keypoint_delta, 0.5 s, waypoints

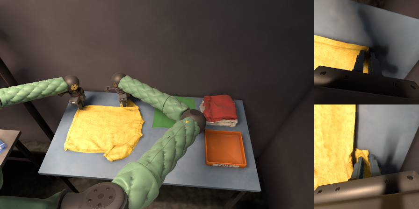R -221 1083 894, 0 100 0, -22 0 97, 17. L -488 1083 873, 0 100 -1, 9 1 100, 14. Base. Camera 1097, -1 77 63, 100 1 0

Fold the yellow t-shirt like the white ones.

R500504503497500515504500485 L500504493498499490500499514 B500500500
